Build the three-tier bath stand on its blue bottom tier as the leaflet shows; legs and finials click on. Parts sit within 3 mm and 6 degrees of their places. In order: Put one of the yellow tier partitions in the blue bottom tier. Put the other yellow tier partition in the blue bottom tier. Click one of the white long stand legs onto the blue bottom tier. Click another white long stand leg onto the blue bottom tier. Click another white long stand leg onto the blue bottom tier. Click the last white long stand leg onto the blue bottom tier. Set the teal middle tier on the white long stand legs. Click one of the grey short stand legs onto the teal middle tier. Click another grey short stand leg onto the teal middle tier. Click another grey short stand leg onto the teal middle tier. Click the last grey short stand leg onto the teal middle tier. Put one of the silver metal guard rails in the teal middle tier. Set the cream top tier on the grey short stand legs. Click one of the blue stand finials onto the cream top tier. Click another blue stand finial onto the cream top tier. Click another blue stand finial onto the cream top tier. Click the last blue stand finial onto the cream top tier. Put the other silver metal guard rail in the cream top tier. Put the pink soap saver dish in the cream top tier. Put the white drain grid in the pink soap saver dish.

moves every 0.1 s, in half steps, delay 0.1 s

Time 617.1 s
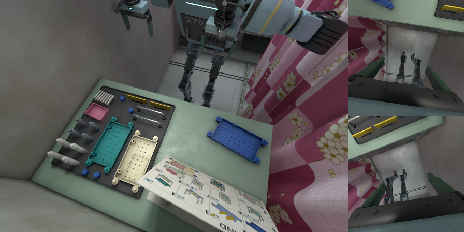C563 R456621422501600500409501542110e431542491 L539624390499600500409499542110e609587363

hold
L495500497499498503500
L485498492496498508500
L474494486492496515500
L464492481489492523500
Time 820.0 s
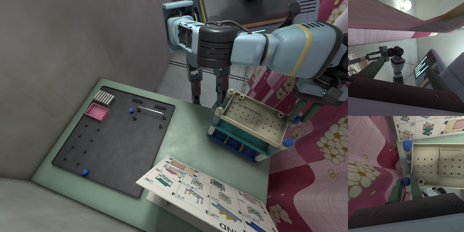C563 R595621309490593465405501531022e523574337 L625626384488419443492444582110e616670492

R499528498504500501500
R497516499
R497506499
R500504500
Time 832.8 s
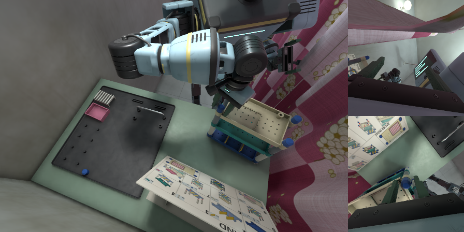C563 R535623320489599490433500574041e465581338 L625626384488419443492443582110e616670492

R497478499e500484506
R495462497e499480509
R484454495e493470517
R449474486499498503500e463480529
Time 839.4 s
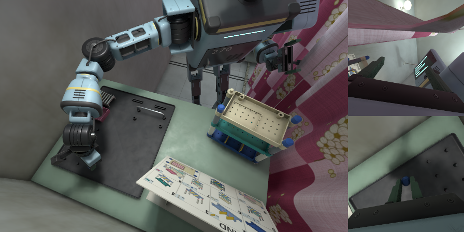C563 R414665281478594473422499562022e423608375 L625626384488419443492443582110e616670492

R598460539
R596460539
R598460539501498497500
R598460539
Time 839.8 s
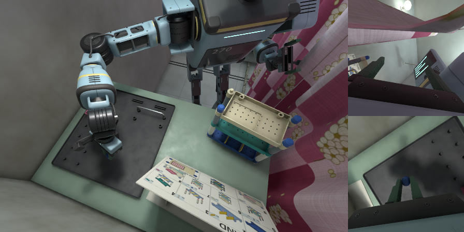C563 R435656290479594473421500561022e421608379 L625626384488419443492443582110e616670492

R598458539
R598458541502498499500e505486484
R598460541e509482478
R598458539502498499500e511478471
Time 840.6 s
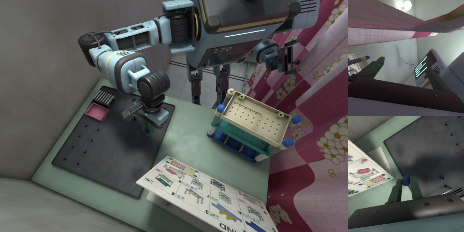C563 R476638308479594472419500559022e427599368 L625626384488419443492443582110e616670492

R598456539501498497500
R598458539
R598458539502498499500e555450445
R598458541500496500500e564446447
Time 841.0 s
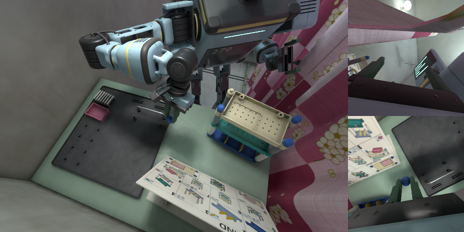C563 R497629317480594472419500558022e437590356 L625626384488419443492443582110e616670492

R598458541e570444451
R596458539e578444455
R595458538e583446459
R596462539502498499500e588446466
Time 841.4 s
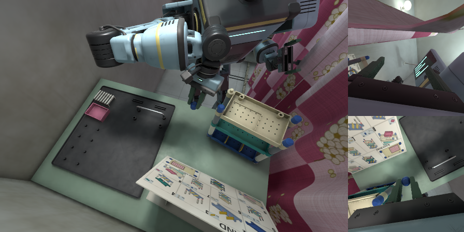C563 R517620326480594471418500557022e454578346 L625626384488419443492443582110e616670492

R598470541e593450471
R598480541500498500500e595454476
R586490534
R568496528499498498500
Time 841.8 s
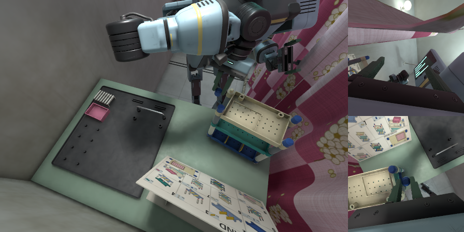C563 R538614335480594471417499556022e474568341 L625626384488419443492443582110e616670492

R544502519
R527504512
R515504506
hold
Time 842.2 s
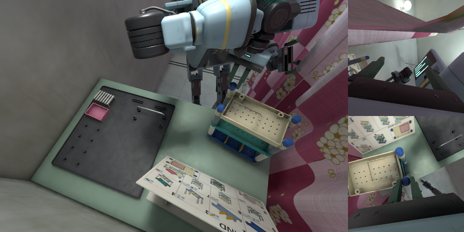C563 R547614339481594471416500555022e481566339 L625626384488419443492443582110e616670492

hold
R500500500
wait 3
R497508499
R496518499
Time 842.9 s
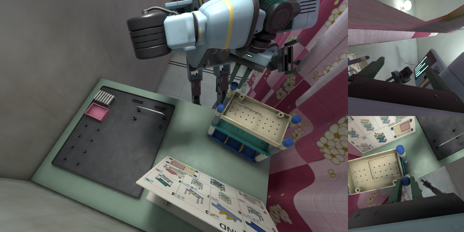C563 R547615339481594471416500555022e481567339 L625626384488419443492443582110e616670492

R496522501
R498520501
R500522500
R499530498501500502500
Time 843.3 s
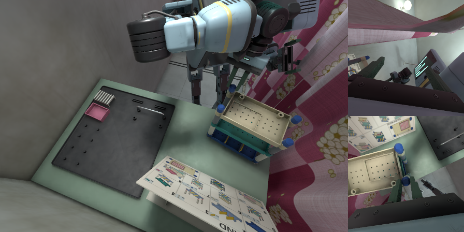C563 R547619339482594471416500555022e481569338 L625626384488419443492443582110e616670492

R499528498e505506496
R500532500
R497532499
hold
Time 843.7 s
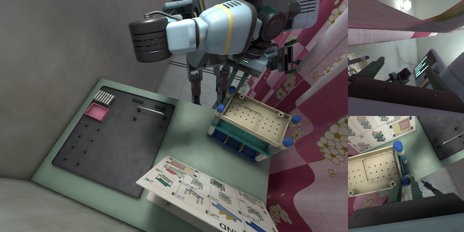C563 R547621339481593470417501555022e482569338 L625626384488419443492444582110e616670492

R497512497
R497500497
R497498499
hold
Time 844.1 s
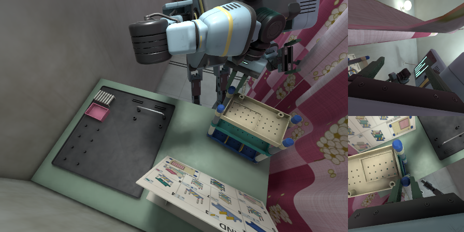C563 R547622339481594471416500555022e481569338 L625626384488419443492443582110e616670492

hold
R500500500500500500516
hold
hold
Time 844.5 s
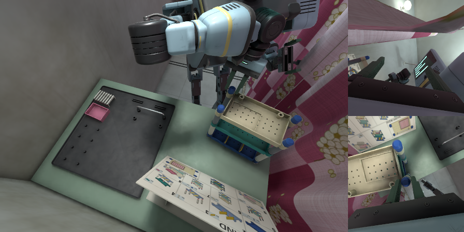C563 R547622339481594471416500555038e481569338 L625626384488419443492443582110e616670492

hold
R500498500
R500490500
R497480499
R493466498502502499500
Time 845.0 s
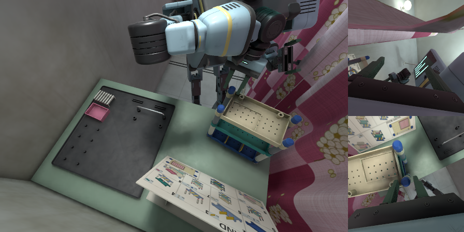C563 R547620339481594471416500555038e481568338 L625626384488419443492443582110e616670492

R481460494502508499500
R456476488503520497500
R432502481507530496500e431514515
R420528481509534495500e421526516
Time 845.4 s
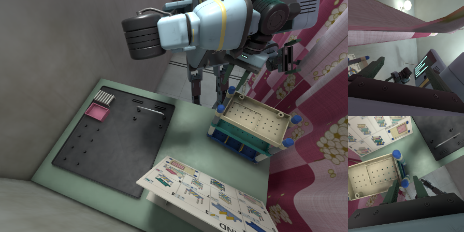C563 R540614337480595475422500563038e472569341 L625626384488419443492443582110e616670492

R418544483506534494500
R420552489506534494500
R422554493506536494500
R422554495504536494500
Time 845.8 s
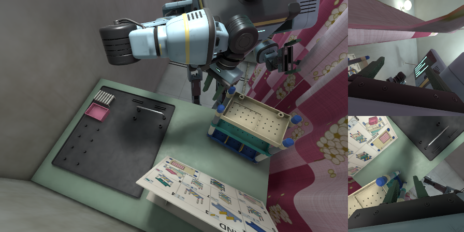C563 R523624333480597486441500581038e454579345 L625626384488419443492443582110e617670492

R423552498504534492500
R423552503504534492500
R423552505504534492500e427550554
R425554509504534492500e430548562
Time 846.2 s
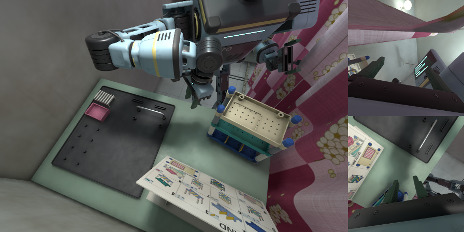C563 R506635333483598494465500594038e438590355 L625626384488419443492443582110e617670492

R426552512501536491500e431548572
R425552517501536491500
R424552519501534491500
R425552523501534491500
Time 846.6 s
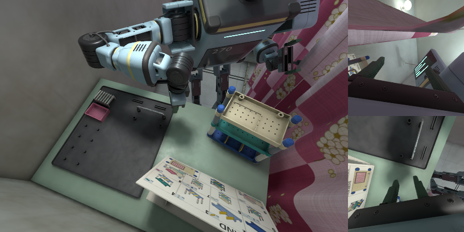C563 R489647336489599499491500600038e424601372 L625626384488419443492443582110e617670492

R427552527499534492500
R427552529499534492500
R430550530499534492500
R440546529498528494500
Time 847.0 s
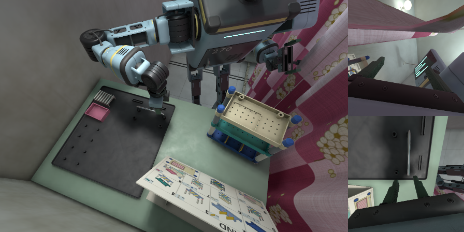C563 R473658341496600501517500599038e417612394 L625626384488419443492443582110e617670492

R453538524498522494500e492532577
R470528517499516496500e498528551
R480518509499510498500e499514530
R491510503e500502513
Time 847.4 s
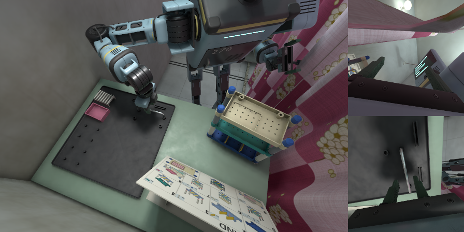C563 R464665345500600500532500595038e416617406 L625626384488419443492444582110e616670492

R497506503
hold
hold
hold
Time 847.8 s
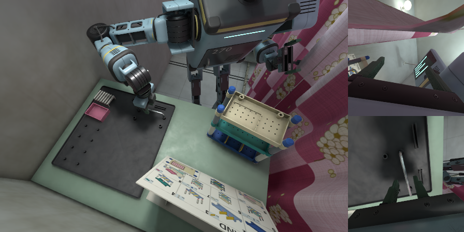C563 R463666346500600500532500595038e416617407 L625626384488419443492443582110e616670492

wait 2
R501510502500502500484
R499520503
R499528503
R498532501
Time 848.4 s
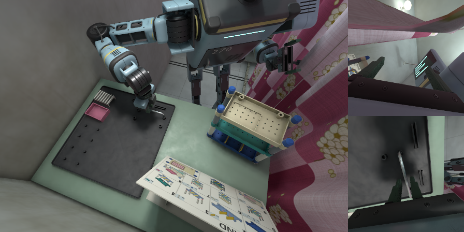C563 R463670346500600500533500594022e415617407 L625626384488419443492443582110e616670492

R499528503
R500518500
R500510500
hold
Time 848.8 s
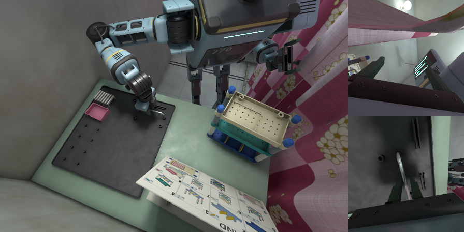C563 R463675346500600500533500594022e415617407 L625626384488419443492443582110e616670492

hold
hold
R500500500500502500478
hold
R500500500500500500500
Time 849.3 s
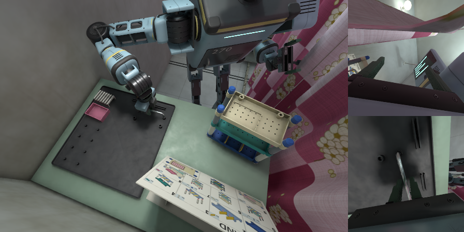C563 R463675346500600500534500594007e415617407 L625626384488419443492443582110e616670492

hold
hold
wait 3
R500486500
R502470499
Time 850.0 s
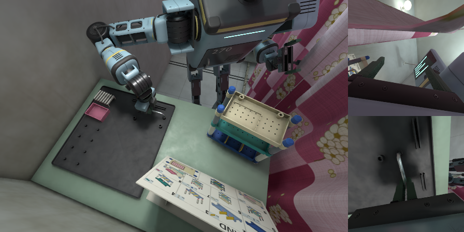C563 R463674346500600500534500594006e415617408 L625626384488419443492443582110e616670492

R509454497
R520440495e502502476
R541428490500502500500
R558422485500504500500
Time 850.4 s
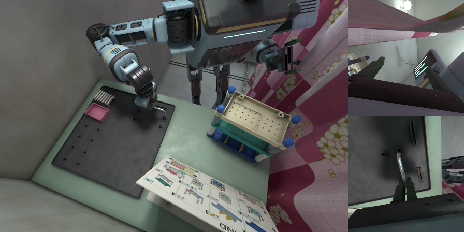C563 R468661345500600500534500594006e416616402 L625626384488419443492443582110e616670492

R568422483502504499500
R573422484502504499500
R573422484500506500500
R570422483500506500500
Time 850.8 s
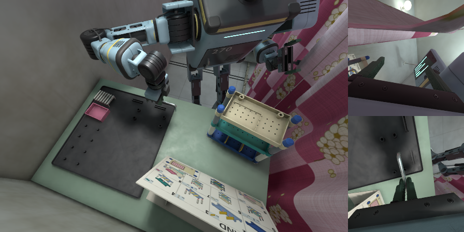C563 R483644342500600500538500593006e419606383 L625626384488419443492443582110e616670492

R568422483
R571422485500504500500e543436426
R571422485500506500500
R571422485
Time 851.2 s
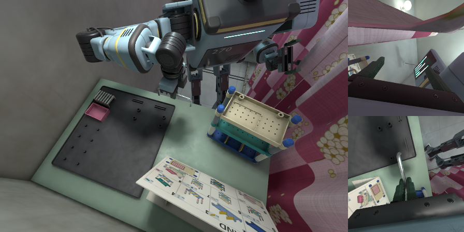C563 R498627339499600500541500591006e429593366 L625626384488419443492443582110e616670492

R570422483499504498500
R570424483499504498500
R575430483500504500500e567436456
R582440481500506500500e574438458
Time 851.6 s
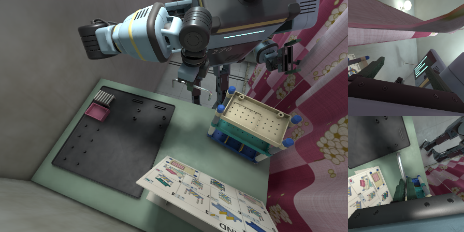C563 R514611336500600500543500590006e442579355 L625626384488419443492443582110e616670492

R592462479500506500500e581448458
R600486477500506500500e585460457
R602496476498506501500e590466459
R602496478497506499500e592472465
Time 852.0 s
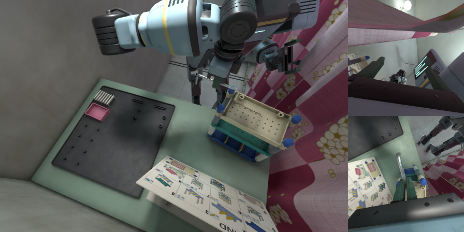C563 R535605331499600500548500588006e461569346 L625626384488419443492443582110e616670492

R604498477499508498500e593476471
R604498476499508498500
R602500476497506499500
R598508477498506501500
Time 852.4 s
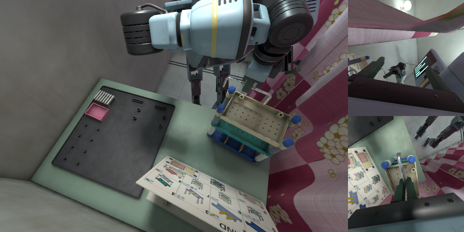C563 R558605327500600500552500585006e483565340 L625626384488419443492443582110e616670492

R578524482
R552536487499502498500
R527536491499502498500
R511526496
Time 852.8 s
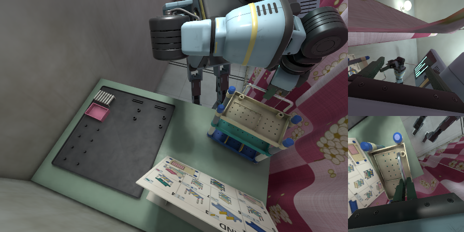C563 R570611324500600500554500584006e495567337 L625626384488419443492443582110e616670492

R504514501
R502506499
hold
hold
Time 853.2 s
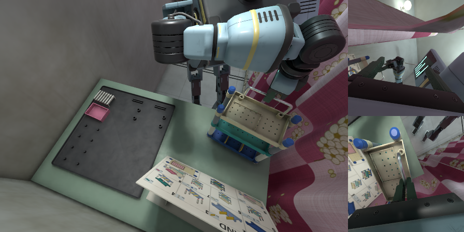C563 R571613324500600500554500584006e495568336 L625626384488419443492443582110e616670492

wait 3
R499504504
R498510507501500497500
R497518505
R499522503
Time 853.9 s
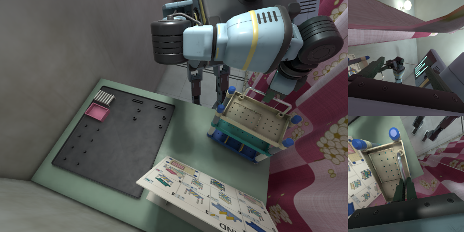C563 R571615325501600501554499584006e494569336 L625626384488419443492443582110e616670492

R500522500
R500522500e501504497
R500518500
R500510500
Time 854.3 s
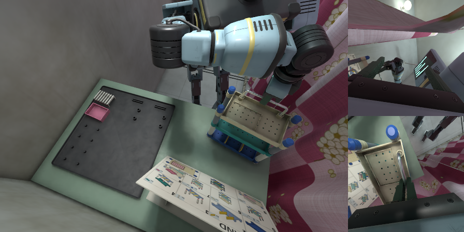C563 R571620325501600501554499584006e493570335 L625626384488419443492443582110e616670492

hold
R500502500
hold
hold
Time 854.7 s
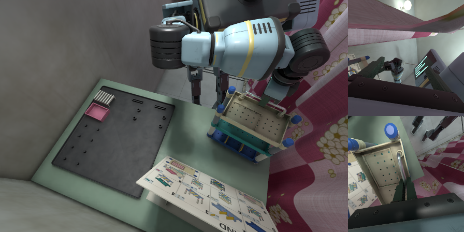C563 R571620325501600501554499584006e493571335 L625626384488419443492443582110e616670492

hold
R500500500500500500511
hold
hold
hold
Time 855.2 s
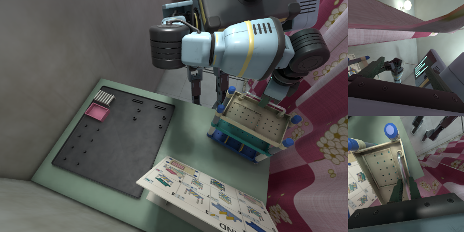C563 R571620325501600501554499584017e493571335 L625626384488419443492443582110e616670492

R500494500
R500486500
R496472499
R488458502500502500500
